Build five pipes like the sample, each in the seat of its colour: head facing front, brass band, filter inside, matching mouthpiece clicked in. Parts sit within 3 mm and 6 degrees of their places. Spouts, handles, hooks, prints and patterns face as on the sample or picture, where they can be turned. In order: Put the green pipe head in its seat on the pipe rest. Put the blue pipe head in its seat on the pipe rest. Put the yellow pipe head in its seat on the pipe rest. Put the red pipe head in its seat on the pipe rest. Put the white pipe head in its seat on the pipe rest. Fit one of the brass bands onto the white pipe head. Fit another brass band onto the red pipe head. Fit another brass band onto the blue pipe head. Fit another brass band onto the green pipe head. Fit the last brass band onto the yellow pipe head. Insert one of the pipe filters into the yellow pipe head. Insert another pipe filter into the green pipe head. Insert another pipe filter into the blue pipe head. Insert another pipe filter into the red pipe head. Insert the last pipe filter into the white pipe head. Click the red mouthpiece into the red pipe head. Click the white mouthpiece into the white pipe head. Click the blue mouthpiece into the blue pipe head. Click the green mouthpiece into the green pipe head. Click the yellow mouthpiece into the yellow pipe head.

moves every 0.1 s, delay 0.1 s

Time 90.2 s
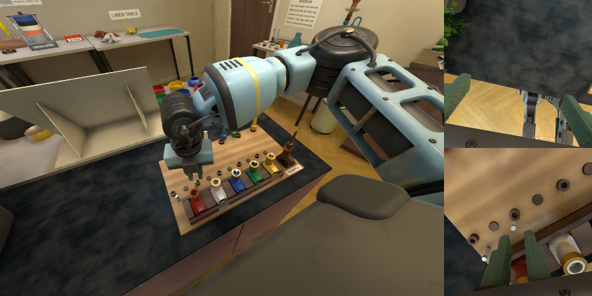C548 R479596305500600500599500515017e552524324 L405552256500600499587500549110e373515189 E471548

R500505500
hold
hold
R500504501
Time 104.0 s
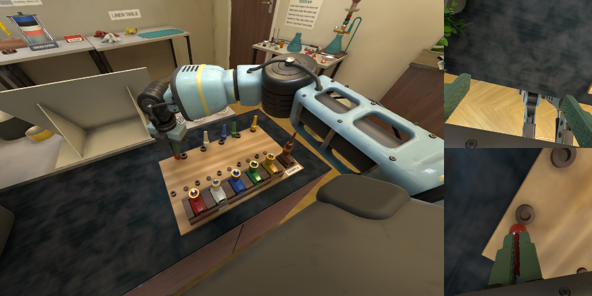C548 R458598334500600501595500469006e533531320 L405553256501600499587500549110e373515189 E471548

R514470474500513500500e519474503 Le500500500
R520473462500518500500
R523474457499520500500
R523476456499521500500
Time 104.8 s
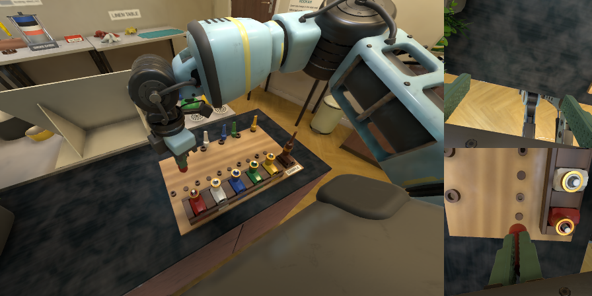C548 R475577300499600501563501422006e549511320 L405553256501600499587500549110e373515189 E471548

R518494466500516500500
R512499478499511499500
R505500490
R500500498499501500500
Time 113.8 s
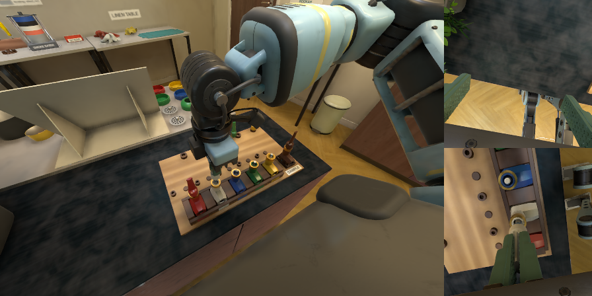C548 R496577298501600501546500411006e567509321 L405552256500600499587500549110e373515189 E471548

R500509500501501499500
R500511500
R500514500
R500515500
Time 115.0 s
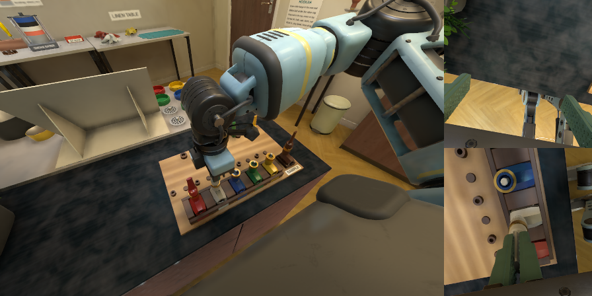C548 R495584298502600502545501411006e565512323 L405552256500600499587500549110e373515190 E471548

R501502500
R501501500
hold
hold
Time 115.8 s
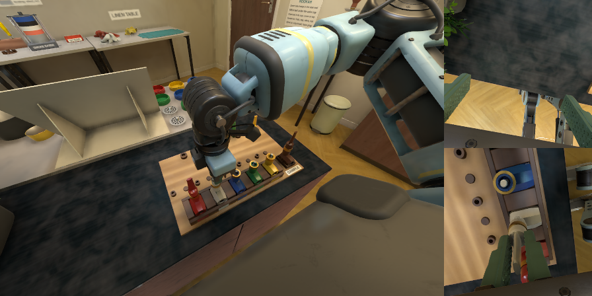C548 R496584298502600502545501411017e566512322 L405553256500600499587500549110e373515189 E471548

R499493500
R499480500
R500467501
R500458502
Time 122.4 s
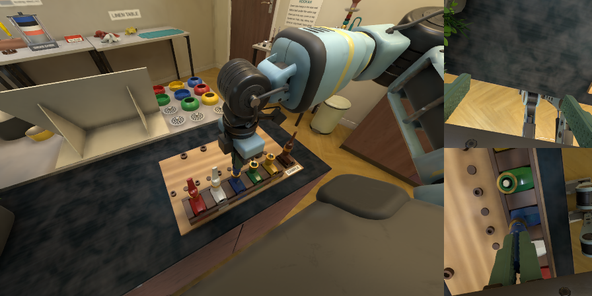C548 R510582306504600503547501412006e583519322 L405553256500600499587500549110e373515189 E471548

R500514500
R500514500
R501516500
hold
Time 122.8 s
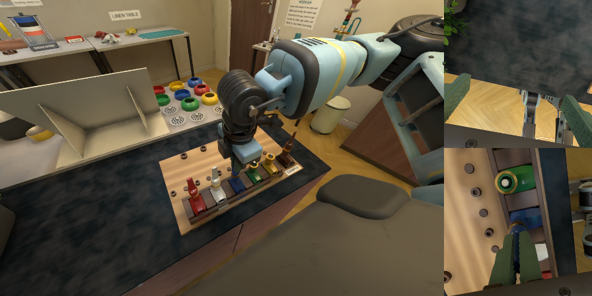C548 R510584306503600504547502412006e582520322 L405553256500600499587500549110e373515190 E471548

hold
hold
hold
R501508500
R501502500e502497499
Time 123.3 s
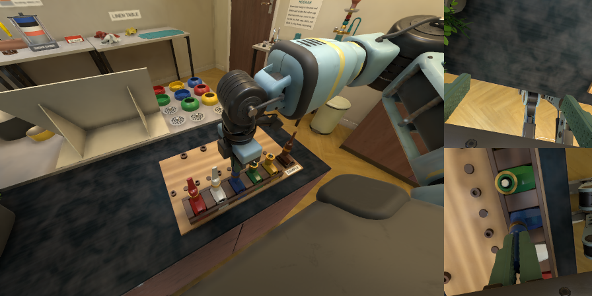C548 R510584306504600503547501412006e582520322 L405553256500600499587500549110e373515190 E471548

R501501500
hold
hold
R500501500
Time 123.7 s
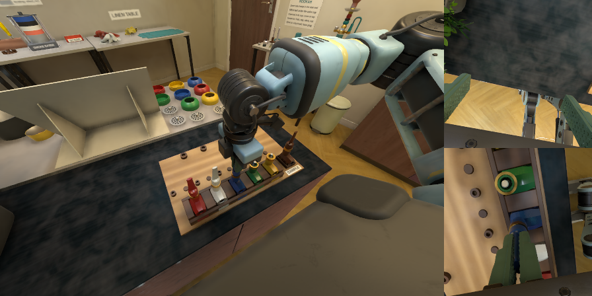C548 R510584306504600503547501412006e583518322 L405552256500600499587500549110e373515189 E471548

R500501500500500500511
hold
hold
hold
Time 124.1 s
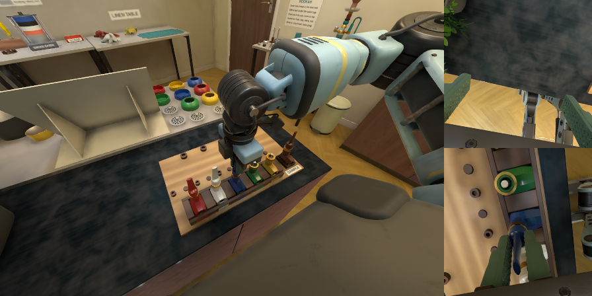C548 R510584306504600503547501412017e583519322 L405552256500600499587500549110e373515189 E471548

R500497500
R500484500
R500469500
R500457500
R500454503e503479492
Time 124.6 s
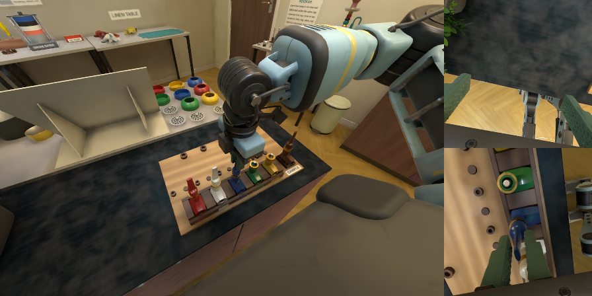C548 R510575306503600503547501412017e584514320 L405553256500600499587500549110e373515189 E471548

R500474519499501500500
R501500536499502500500
R502517547499503500500
R502521551500503501500
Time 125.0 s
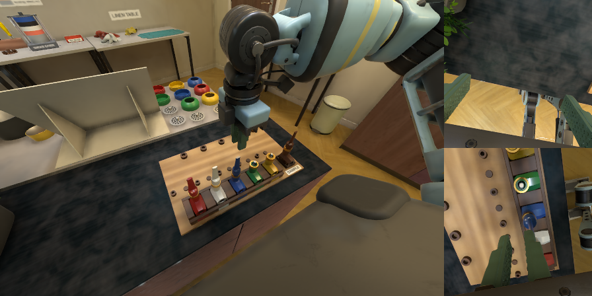C548 R511567316503600502546500411017e586514320 L405552256500600499587500549110e373515189 E471548

R502522551500503501500e501514504
R502522551500503501500e498512504
R502522551501503501500e496512504
R502522551501503501500e492513505
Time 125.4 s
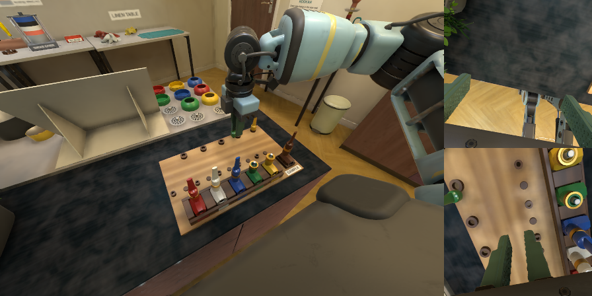C548 R511577338502600500541500409017e585521321 L405553256500600499587500549110e373515189 E471548

R502522551500503501500e487512506
R501521549500503501500e484511506
R501519541
R501514530501501501500
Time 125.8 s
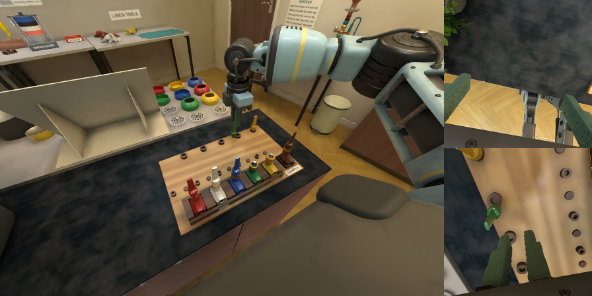C548 R512585360501600500537499407017e579526324 L405553256500600499587500549110e373515189 E471548

R500507516
hold
hold
hold
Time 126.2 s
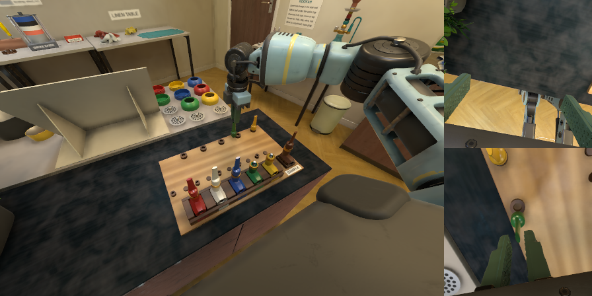C548 R512588366500600500537500407017e577527324 L405553256500600499587500549110e373515189 E471548

R499505500500501500500
R499510500
R500516500
R500520500
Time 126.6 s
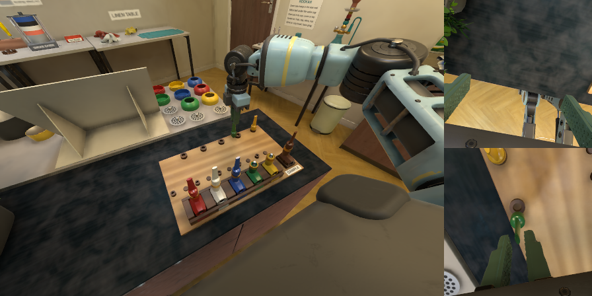C548 R512591366500600500536500407017e577529325 L405553256500600499587500549110e373515189 E471548

R500523500
R500521500
R500517500
R500512500
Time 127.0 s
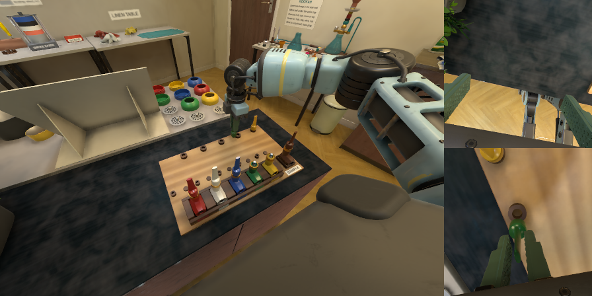C548 R512600366500600500536500407017e577533325 L405553256500600499587500549110e373515189 E471548

R500506500
hold
hold
hold
R500499500500500500483
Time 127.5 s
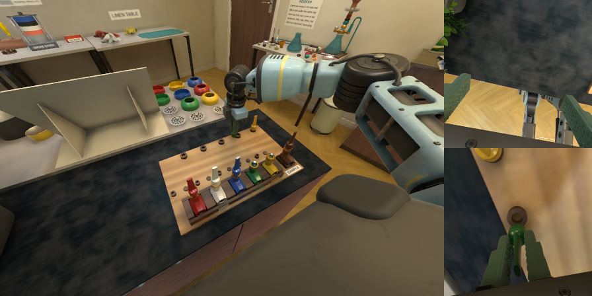C548 R512603366500600500536500407017e576534325 L405553256500600499587500549110e373515189 E471548

hold
R500500500
hold
R500493500
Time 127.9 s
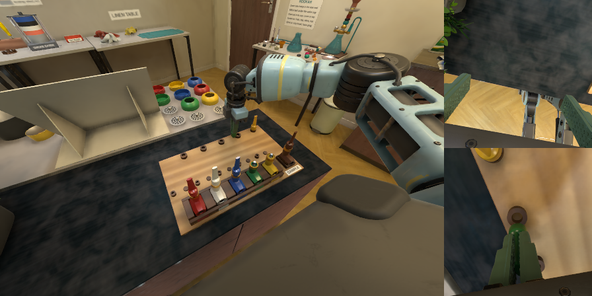C548 R512602366500600500536500407006e576534325 L405553256500600499587500549110e373515189 E471548

R500480500
R502473491e508483497
R505475475500498500500e518484495
R508477464500497500500e524487492
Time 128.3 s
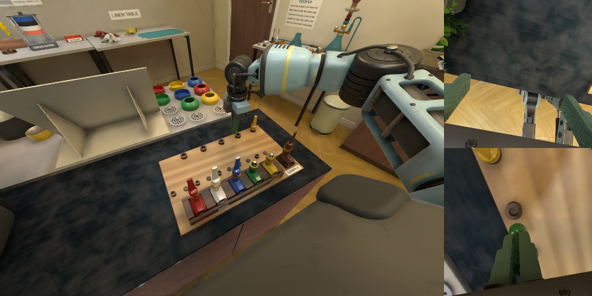C548 R513593361499600501537501407006e581528324 L405553256501600499587500549110e373515189 E471548

R510480459499497500500
R510480457499497500500
R510481456499497499500
R510481456500496500500
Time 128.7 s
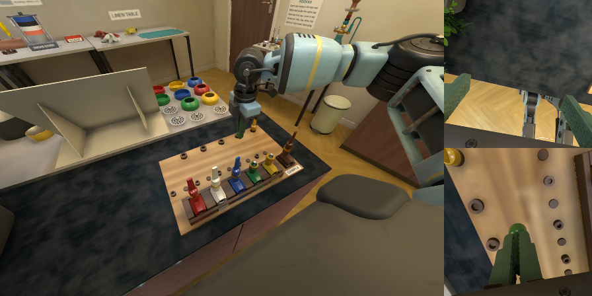C548 R517584342500600501541501409006e591524320 L405553256501600499587500549110e373515189 E471548

R510481456500496500500e518492491
R510483456499497500500e516491491
R510485455499497500500e513494492
R509490459499497500500e512496493
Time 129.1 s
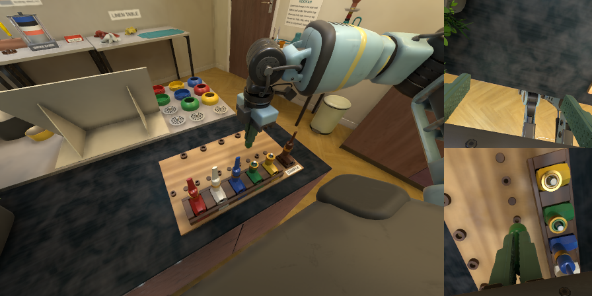C548 R522577323499600501546501411006e599521316 L405552256501600499587500549110e373515189 E471548

R508495467499497500500
R506498478
R502499491
hold
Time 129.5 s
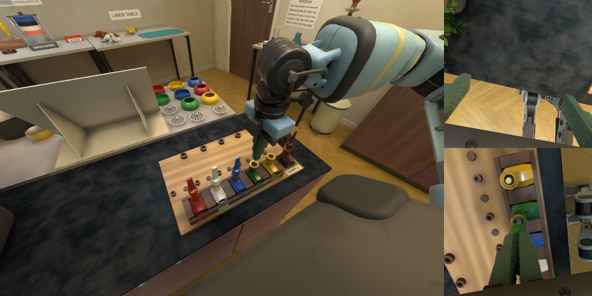C548 R525575313499600500548501413006e602521315 L405552256501600499587500549110e373515189 E471548

hold
R500504500499502501500
R500507499499503502500
R500508499499502502500
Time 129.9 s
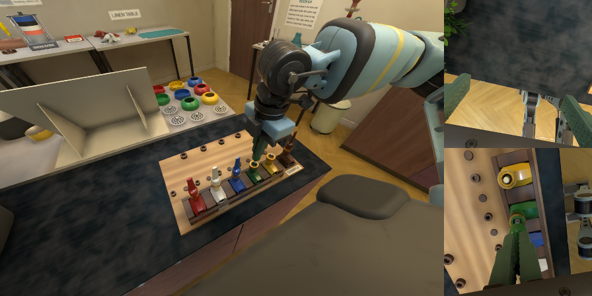C548 R524577313498600499546500411006e603522314 L405552256500600499587500549110e373515189 E471548

R500508500
R500511500
R500514500
R500516500
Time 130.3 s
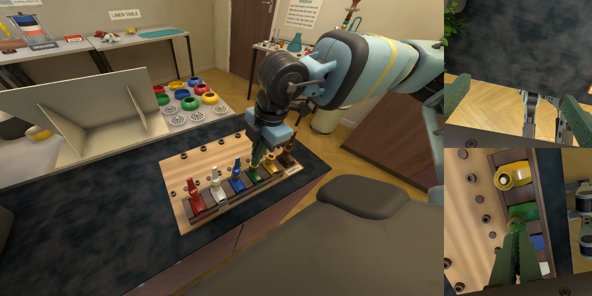C548 R524581313497600499546500411006e603524315 L405552256500600499587500549110e373515189 E471548

R500515499
R500513500
R501516500
R501516500
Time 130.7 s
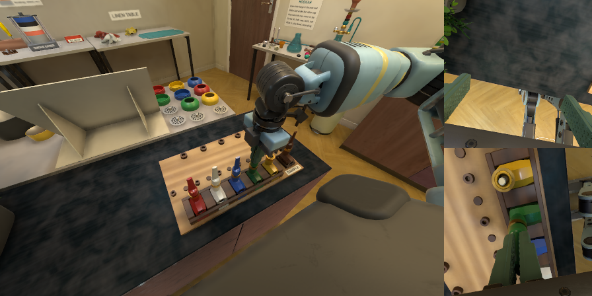C548 R524584314497600500546501411006e603525316 L405552256500600499587500549110e373515190 E471548

hold
hold
hold
R501508500e502498499
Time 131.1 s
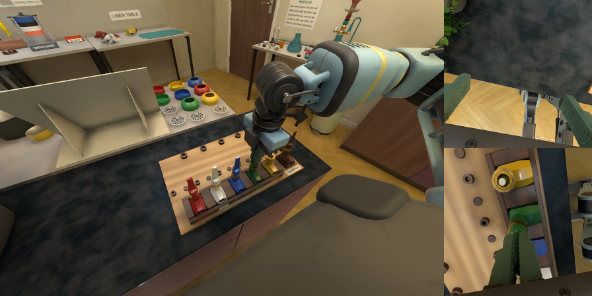C548 R524584314497600499546501411006e603525316 L405552256500600499587500549110e373515190 E471548

R501503500e501498499
R500501499e501500500
hold
hold
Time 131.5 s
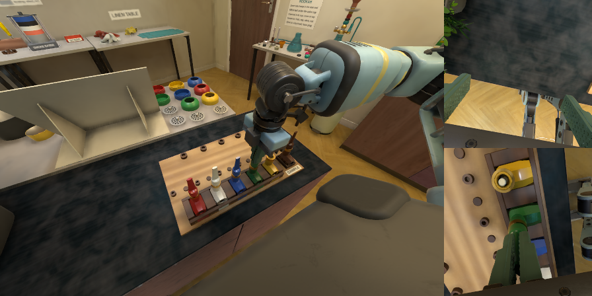C548 R524584313497600499546501411006e603525315 L405553256500600499587500549110e373515189 E471548

R500501500
R500501500500500500511
hold
hold
R500500500
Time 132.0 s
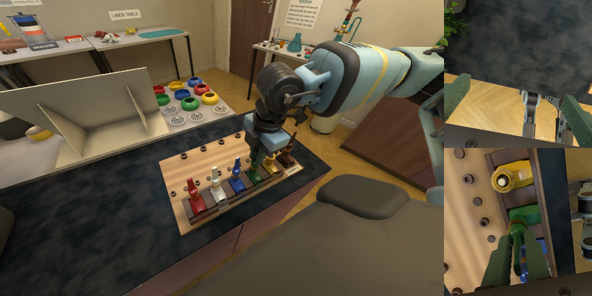C548 R524584313497600499546501411017e603525315 L405553256500600499587500549110e373515189 E471548

R500497500
R500485500
R500470501
R500458505
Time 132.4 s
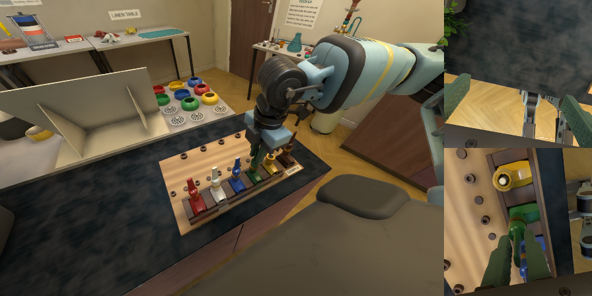C548 R524578313497600499546501411017e603523314 L405553256500600499587500549110e373515189 E471548

R501455511500501500500e500484496
R505474528500502500500e501492497
R508498544500503499500e501502500
R509516550500504499500e498509503
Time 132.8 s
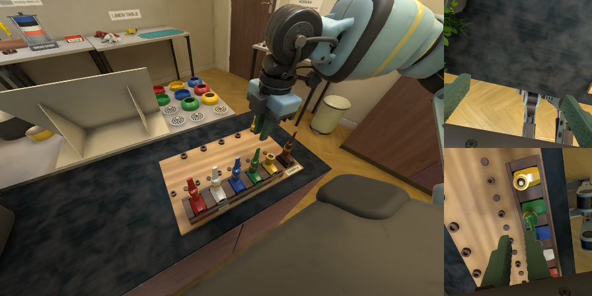C548 R526567325497600499543501410017e604519314 L405553256500600499587500549110e373515189 E471548

R509524550500504499500e497510504
R509527550501504499500
R509527549501504499500
R509526548501503499500
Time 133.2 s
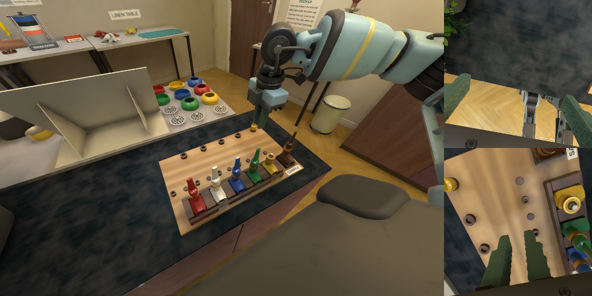C548 R530577346498600499538500407017e601524316 L405552256500600499587500549110e373515189 E471548

R509525549501503499500
R508523551501504499500
R508520550501504499500e479506510
R507514543501503499500e479504509
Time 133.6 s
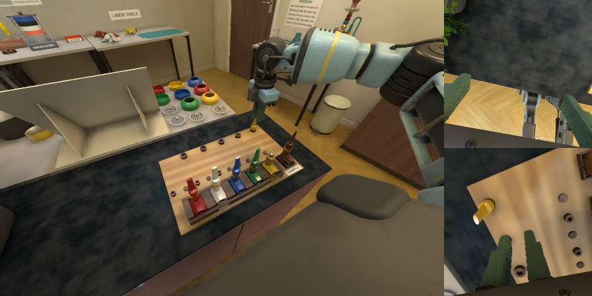C548 R534586368500600499533499405017e594528320 L405553256500600499587500549110e373515189 E471548

R506508533501502500500e483502507
R503504517501501500500
hold
R500501501
